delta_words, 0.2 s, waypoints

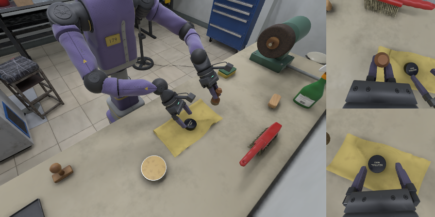R 101 534 412, 62 73 -28, -40 -1 -92, 68. L 233 483 503, 49 73 -48, -69 -1 -72, 15. Camera 1414, 1 75 66, 100 -1 0

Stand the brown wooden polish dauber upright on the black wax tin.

R left 32 up 30 near 19 tipaway 1 cw 4 tipleft 1 open 1 L left 33 up 1 near 24 cw 6 close 7
